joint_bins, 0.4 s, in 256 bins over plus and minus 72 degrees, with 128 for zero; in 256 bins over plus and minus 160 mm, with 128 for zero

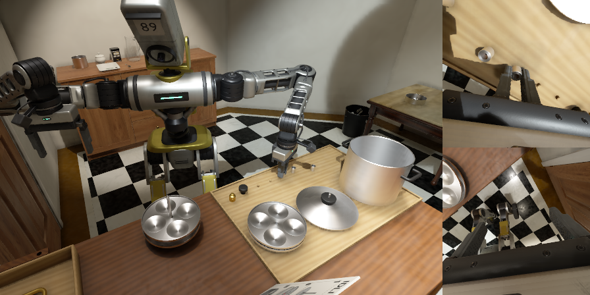R joints 111 67 -79 117 -67 112 -124, 340 -280 258, 0 0 -100, 0 -100 0, 110. L joints 81 102 -97 135 80 -78 78, 252 380 28, 0 0 -100, 70 -71 0, 17. Torso joints 344. Base. Camera 968 60 638, -83 11 -55, 14 99 -2

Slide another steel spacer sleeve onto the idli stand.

128 128 128 128 128 128 128 255 131 127 134 130 133 121 131 0 128 128 128 128
